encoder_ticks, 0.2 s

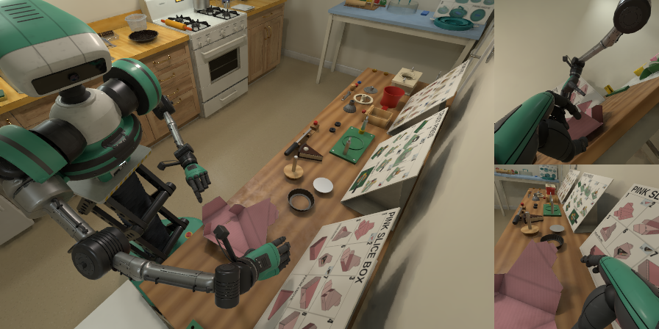R joints 61 16 -24 51 73 -81 -22, 622 -109 988, -28 40 -87, 76 65 5, 96, tips 7 -19 120, 24 124 115, 4 128 120, -14 121 116, -31 112 97. L joints -22 39 -26 134 -8 -4 26, 349 24 933, 58 -51 -64, -49 42 -77, 15, tips 15 -29 124, 21 -74 125, 6 -44 74, -10 -40 66, -22 -39 59. Torso joints 303. Base. Camera 712 -393 1658, -27 64 -72, 93 36 -2
2745,2234,1779,2632,2875,1127,1795,96,7,-19,120,24,124,115,4,128,120,-14,121,116,-31,112,97,1792,2491,1751,3569,1963,2000,2343,15,15,-29,124,21,-74,125,6,-44,74,-10,-40,66,-22,-39,59,303,0,0,2048

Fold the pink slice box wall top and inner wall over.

2745,2234,1779,2632,2875,1127,1795,96,7,-19,120,24,124,115,4,128,120,-14,121,116,-31,111,98,1792,2491,1751,3569,1963,2000,2343,16,15,-29,124,21,-76,125,6,-44,74,-10,-40,66,-21,-39,59,303,0,0,2048
